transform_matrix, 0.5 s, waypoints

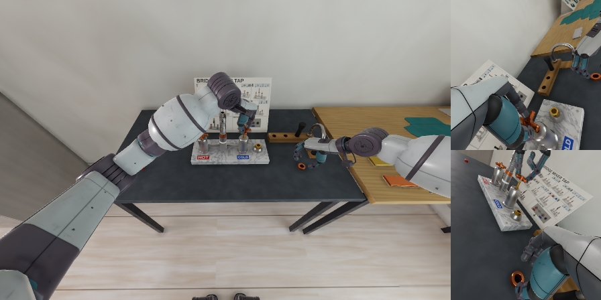R 624 -375 836, 3 2 -100, 77 63 3, 46, tips 21 25 153, 34 91 155, 9 91 154. L 719 -89 958, 2 -2 -100, -77 64 -3, 8, tips 21 -37 153, 24 -75 155, 9 -56 79. Base. Head 0 50. Camera 204 0 1412, 64 0 -77, 0 -100 0
right matrix: -0.633 0.774 0.027 0.624 0.774 0.633 0.017 -0.375 -0.004 0.032 -0.999 0.836; gripper: 0.046; thumb: 0.021 0.025 0.153; index: 0.034 0.091 0.155; middle: 0.009 0.091 0.154
left matrix: -0.640 -0.768 0.024 0.719 -0.768 0.640 -0.019 -0.089 -0.001 -0.030 -1.000 0.958; gripper: 0.008; thumb: 0.021 -0.037 0.153; index: 0.024 -0.075 0.155; middle: 0.009 -0.056 0.079
base: 0.000 0.000 0.000
head: 0.002 0.871

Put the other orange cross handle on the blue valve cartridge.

right matrix: -0.630 0.776 0.019 0.624 0.776 0.630 0.007 -0.375 -0.006 0.019 -1.000 0.836; index: 0.034 0.090 0.155
left matrix: -0.636 -0.771 0.031 0.719 -0.772 0.636 -0.017 -0.088 -0.007 -0.035 -0.999 0.950; gripper: 0.000; thumb: 0.022 -0.049 0.150; index: 0.026 -0.063 0.151; middle: 0.009 -0.055 0.079
head: 0.002 0.883
